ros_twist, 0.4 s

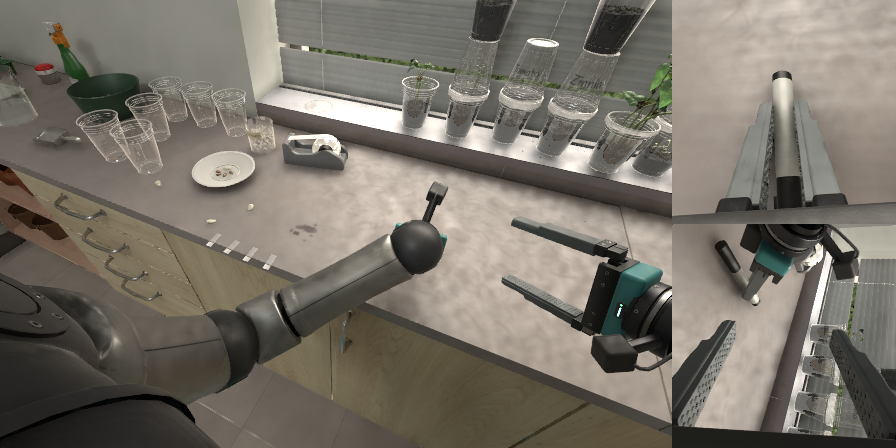R 453 -16 943, 45 82 -35, 27 24 93, 80. L 537 134 817, 74 13 -65, 17 -99 0, 16. Camera 79 44 1282, 60 38 -70, 53 -85 0

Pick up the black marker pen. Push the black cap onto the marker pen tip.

right_twist: {linear: {x: 0.000, y: 0.000, z: 0.000}, angular: {x: 0.00, y: 0.00, z: 0.00}}
right_gripper: {position: 0.080}
left_twist: {linear: {x: 0.000, y: 0.001, z: -0.004}, angular: {x: 0.00, y: 0.00, z: 0.00}}
left_gripper: {position: 0.042}
